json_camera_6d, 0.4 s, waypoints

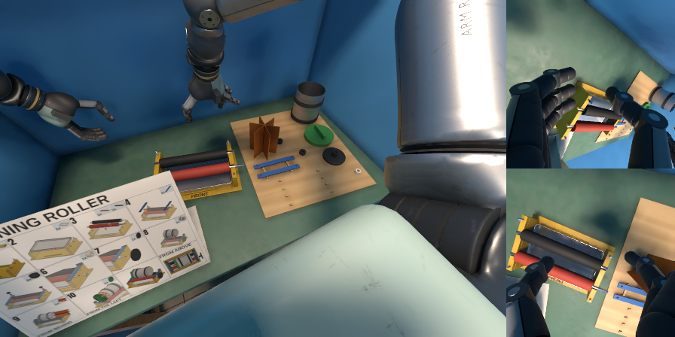R -145 -179 573, -23 33 92, 78 -50 38, 92, tips 0 -58 145, 23 102 129, 0 52 146, -23 103 129. L -485 -141 601, 38 19 91, 60 -80 -8, 38, tips 0 29 145, 23 -27 147, 0 -27 147, -23 -27 146. Base. Head -27 54. Camera 1414, 0 -59 -81
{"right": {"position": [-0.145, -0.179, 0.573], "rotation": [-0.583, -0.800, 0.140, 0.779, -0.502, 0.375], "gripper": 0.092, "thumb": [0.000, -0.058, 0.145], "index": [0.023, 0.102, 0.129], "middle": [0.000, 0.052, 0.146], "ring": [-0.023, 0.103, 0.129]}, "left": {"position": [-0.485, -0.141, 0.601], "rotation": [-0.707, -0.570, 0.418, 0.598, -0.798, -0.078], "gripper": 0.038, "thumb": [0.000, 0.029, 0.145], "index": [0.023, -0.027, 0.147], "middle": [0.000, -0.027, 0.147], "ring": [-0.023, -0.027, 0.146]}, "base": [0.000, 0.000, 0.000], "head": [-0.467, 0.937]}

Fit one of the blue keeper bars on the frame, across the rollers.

{"right": {"position": [-0.049, -0.152, 0.557], "rotation": [0.060, -0.969, 0.238, 0.981, 0.101, 0.166], "gripper": 0.064, "thumb": [0.000, -0.046, 0.145], "index": [0.023, 0.102, 0.129], "middle": [0.000, 0.034, 0.147], "ring": [-0.023, 0.103, 0.129]}, "left": {"position": [-0.485, -0.141, 0.602], "rotation": [-0.708, -0.570, 0.417, 0.597, -0.798, -0.077], "gripper": 0.039, "thumb": [0.000, 0.029, 0.144], "index": [0.023, -0.027, 0.147], "middle": [0.000, -0.027, 0.146], "ring": [-0.023, -0.027, 0.146]}, "base": [0.000, 0.000, 0.000], "head": [-0.467, 0.937]}
